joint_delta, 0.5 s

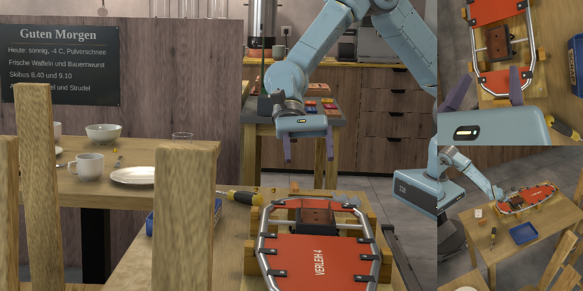R joints -1 39 15 97 44 44 69, 619 242 152, 17 69 -70, 94 -33 -9, 72. Torso joints 485. Base. Camera 1077 1418 445, -25 -95 -21, -97 25 2

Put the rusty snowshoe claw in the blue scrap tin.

R382559477419522390569500 B500500500
